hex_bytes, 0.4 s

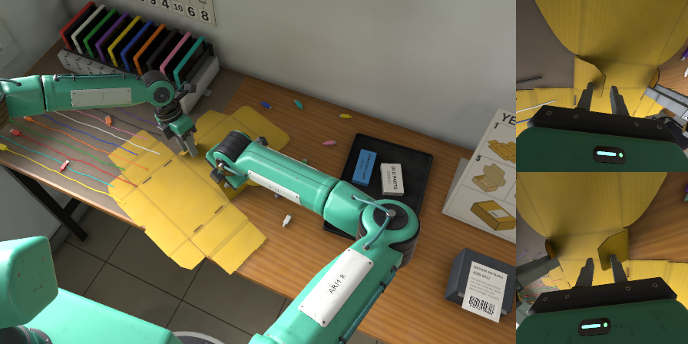R -131 989 577, -24 94 23, 68 33 -66, 32. L -228 990 670, 23 95 -23, 69 -33 -65, 32. Base. Camera 1044, -3 86 51, 100 4 0

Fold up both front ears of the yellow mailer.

4469C863062680A7F2A2C4456336399CE7F6808A18800800800
